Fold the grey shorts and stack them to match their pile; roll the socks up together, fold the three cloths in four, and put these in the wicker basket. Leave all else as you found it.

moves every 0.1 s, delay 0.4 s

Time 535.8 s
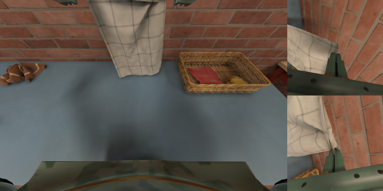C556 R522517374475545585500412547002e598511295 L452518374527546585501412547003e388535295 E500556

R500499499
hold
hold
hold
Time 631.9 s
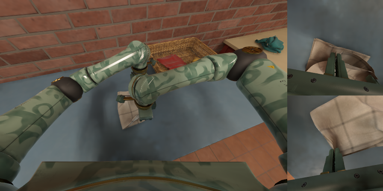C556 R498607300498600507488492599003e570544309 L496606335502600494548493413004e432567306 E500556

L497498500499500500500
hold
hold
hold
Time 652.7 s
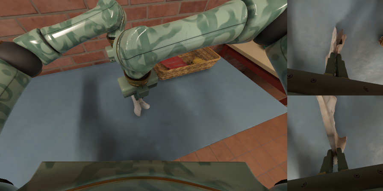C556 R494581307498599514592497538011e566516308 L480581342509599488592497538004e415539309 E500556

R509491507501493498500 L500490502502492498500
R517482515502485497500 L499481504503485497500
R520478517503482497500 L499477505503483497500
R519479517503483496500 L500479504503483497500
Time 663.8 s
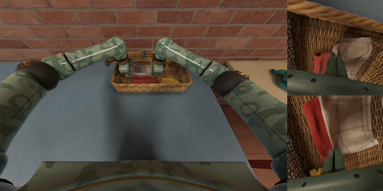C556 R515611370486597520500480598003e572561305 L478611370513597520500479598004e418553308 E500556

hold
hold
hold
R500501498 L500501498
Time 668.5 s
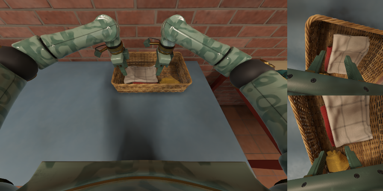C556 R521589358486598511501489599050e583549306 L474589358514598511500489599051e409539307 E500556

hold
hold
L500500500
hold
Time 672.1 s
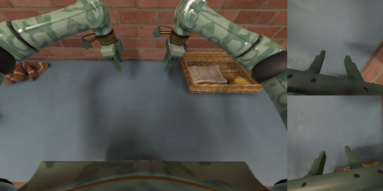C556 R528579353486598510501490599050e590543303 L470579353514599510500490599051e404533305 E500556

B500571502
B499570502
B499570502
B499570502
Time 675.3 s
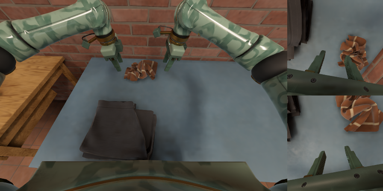C556 R528579353486599510501490599050e590543304 L470579353514598510500490599051e404533305 E500556

B500512500
B500509500
B500505500
hold
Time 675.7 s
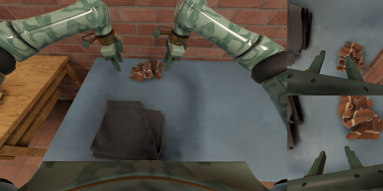C556 R528579353486599510501490599050e590543303 L470579353514598510500490599051e404533305 E500556

hold
hold
hold
R502503503499507500500
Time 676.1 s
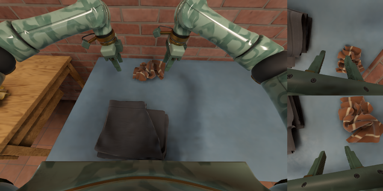C556 R528579353486599510501490599050e590543303 L470579353514598510500490599051e405533305 E500556

R504507507498515500500
R504509508498518500500
R504509508498518500500
R504509507498517500500
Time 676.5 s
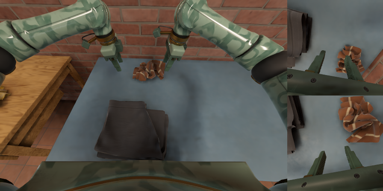C556 R528579353486598510501490599050e590543304 L470579353514599510500490599051e404533305 E500556

R504509507498517500500
R503508507498517500500
R503508507499518500500
R503509506499518500500
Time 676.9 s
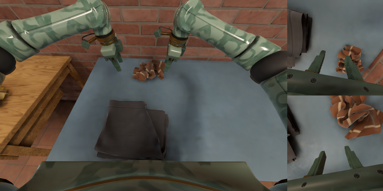C556 R530583356488599510524493597050e589543304 L470579353514599510500490599051e404533305 E500556

R503509505498517500500
R502509505498517501500
R501509505498518501500
R501509505498518500500
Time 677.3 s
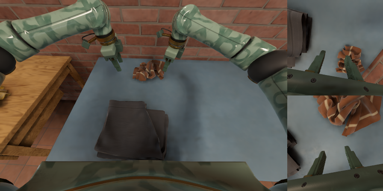C556 R531587360491599510549496587050e588543305 L470579353514599510500490599051e404533305 E500556

R501508504498517500497
R501508503498517500497
R501509503498516499500
R500509503499516499500
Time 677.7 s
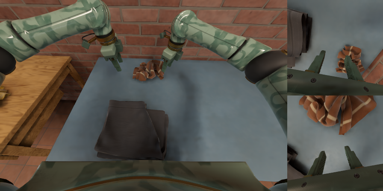C556 R532591362492599509570499571050e586544305 L470579353514599510500490599051e404533305 E500556

R499509503499516500500
R500509502498516500500
R500509502498517499500
R499509502498517499500
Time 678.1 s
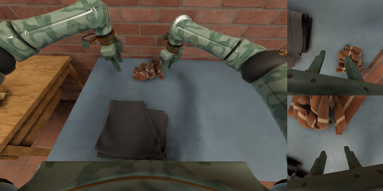C556 R533595364495600507586501551047e583544306 L470579353514599510500490599051e404533305 E500556

R499509502498516499500
R499509502498516500500
R498509502499516500500
R498509501498516499500
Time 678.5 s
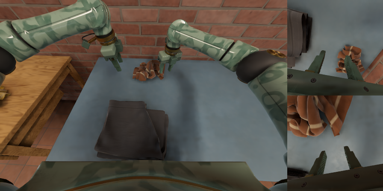C556 R533599366497600506596501528047e581545307 L470579353514599510500490599051e404533305 E500556

R498509501498516499500
R497509501498517500500
R497508500499516500500
R498504499499509499500
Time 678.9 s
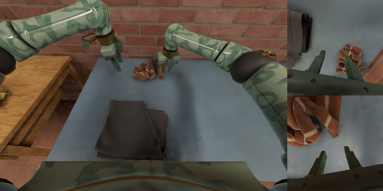C556 R532604367499600503600501500047e576546308 L470579353514599510500490599051e404533305 E500556

hold
hold
hold
R503504499506496500500
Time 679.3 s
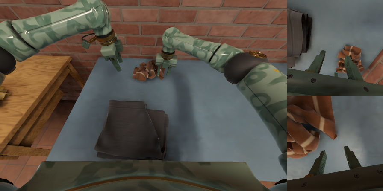C556 R531608367500600500598501479047e573547308 L470579353514599510500490599051e404533305 E500556

R506508498512493500497
R508509498514491499500
R506508499514491499500
R504508500514491499500
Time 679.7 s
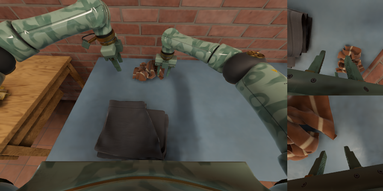C556 R531608367500600500597500477047e572547309 L470579353514599510500490599051e404533305 E500556

R504508500514491499500
R503508501514491499500
R502508502514491500500
R500507503513492501500
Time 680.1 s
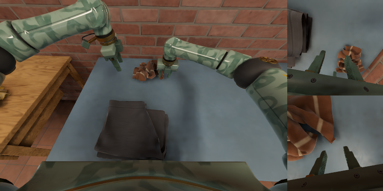C556 R533612367501598519599501489044e583550305 L470579353514598510500490599051e404533305 E500556

R499507503511493501500
R498506504511494501500
R498507505511494501500
R498506506511494502500
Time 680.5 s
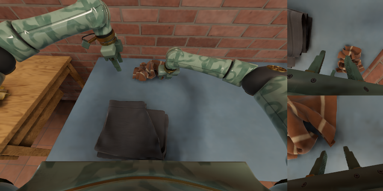C556 R535615368499592539600500503044e591554301 L470579353514598510500490599051e404533305 E500556

R498505507510494502500
R498505508506496501500
R499505508
R499503505
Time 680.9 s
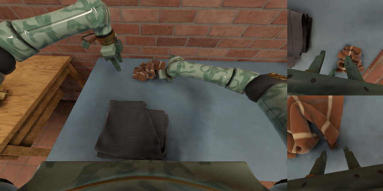C556 R534618370493584553599500513044e595559298 L470579353514598510500490599051e404533305 E500556

hold
hold
R499500500500500500492
R498500500500500500486
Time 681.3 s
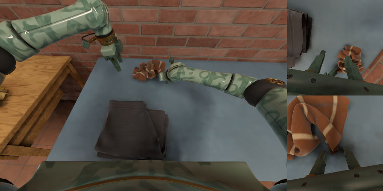C556 R533621373489579560598500519044e595562296 L470579353514599510500490599051e404533305 E500556

R498500500
R498500500500500500480
R497500499
R497500499500500500474
R498500499
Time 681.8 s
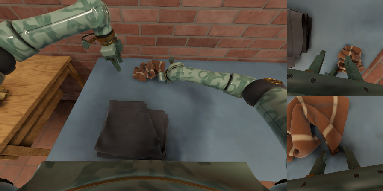C556 R533621374489579560598500518044e594562297 L470579353514599510500490599051e404533305 E500556

R498500499500500501493
R498500499
R498500499500500500496
R497500499
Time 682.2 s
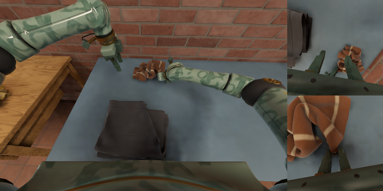C556 R532621374489579560598500518017e594562297 L470579353514599510500490599051e404533305 E500556

R497500500500500500495
hold
R498500499
hold
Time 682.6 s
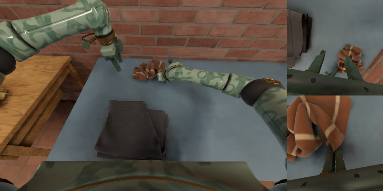C556 R531621373489579560598500518004e594562297 L470579353514599510500490599051e404533305 E500556

hold
hold
R501494494499499500500
R504488489498498500500
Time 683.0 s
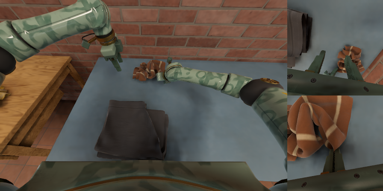C556 R530621373489579561598500518002e593563297 L470579353514599510500490599051e404533305 E500556

R507485487498498499500
R508487486498497499500
R511488487497495499500
R513489486496493499500
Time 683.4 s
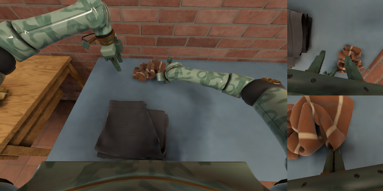C556 R531619371488580559598500520002e595561296 L470579353514599510500490599051e404533305 E500556

R516489485496492499500
R519489485497492499500
R522490484497491499500e523485486
R525491484496491498500
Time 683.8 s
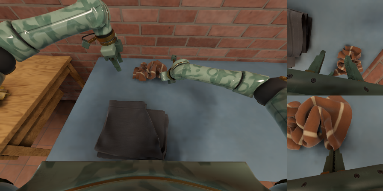C556 R534614366486582556597500525002e600558295 L470579353514598510500490599051e404533305 E500556

R526492484496492498500
R527492484496492499500
R527493483496492499500
R526494483496492499500
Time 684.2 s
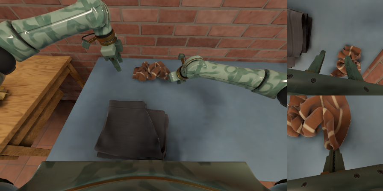C556 R543610359481584550593499537002e609553289 L470579353514598510500490599051e404533305 E500556

R525495482497492498500
R525495482497492497500
R525495481497492497500
R526496481497492498500
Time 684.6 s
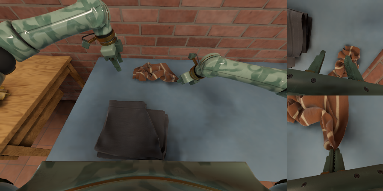C556 R556607351476588541587500549002e621547278 L470579353514598510500490599051e404533305 E500556

R527496480497493498500
R527497479496493498500
R527497479497492497500
R527497480497492497500
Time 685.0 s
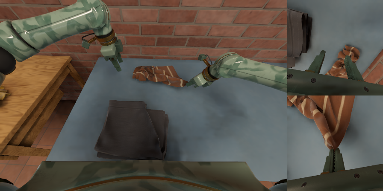C556 R566605344475590536581499558002e626545272 L470579353514598510500490599051e404533305 E500556

R527498479497493498500
R527499480497493498500
R527500479497493497500
R527501480497494497500
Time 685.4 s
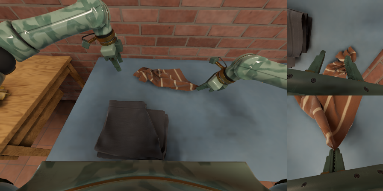C556 R577604335475592529574499567002e631542261 L470579353514598510500490599051e404533305 E500556

R528503479498494498500
R528505479498494498500
R528506479498494498500
R526505481498494497500
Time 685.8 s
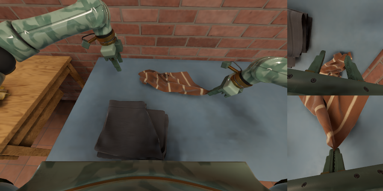C556 R589604326476594522567500574002e634540251 L470579353514598510500490599051e404533305 E500556

R516503488
R505501495
R500500499499499500500
hold
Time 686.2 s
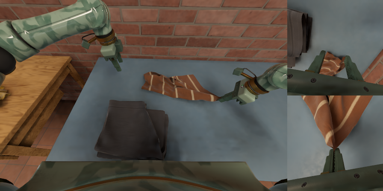C556 R601606317477596518560500580002e636538241 L470579353514598510500490599051e404533305 E500556

hold
hold
hold
hold
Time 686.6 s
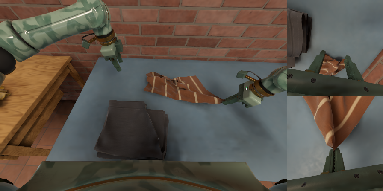C556 R604607315478596516558500582002e637537238 L470579353514599510500490599051e404533305 E500556

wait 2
R499500500 B500499500
R498500500 B500498500
R497500499 B500497500
R496499499 B500497500
R496499500 B500497500
R495499500 B500496499
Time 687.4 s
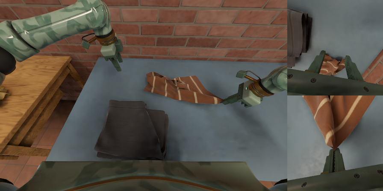C556 R603607315478596516558500582002e636537239 L470579353514598510500490599051e404533305 E500556

R495499500 B500495499
R495500500 B500494499
R493500500 B500493500
R492499500 B500492500
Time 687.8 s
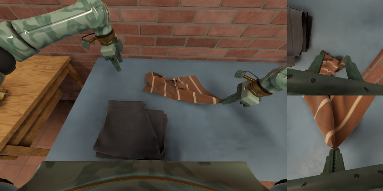C556 R602607315477596516558500581002e636537239 L470579353514598510500490599051e404533305 E500556

R492499499 B500492500
R491500499 B500492499
R490500500 B500491499
R490499500 B500490499
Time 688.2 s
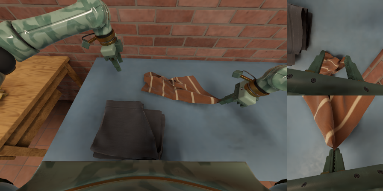C556 R599607315478596516558500582002e636538240 L470579353514599510500490599051e404533305 E500556

R490499500 B500490499
R489500500 B500490499
R487499500 B500489499
R487499500501499500500 B500488499
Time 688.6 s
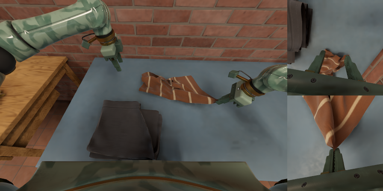C556 R595607315478596516558500582002e636538242 L470579353514598510500490599051e404533305 E500556

R488500500 B500487499
R487500500 B500487499
R486499500 B500487499
R485499500 B500486499
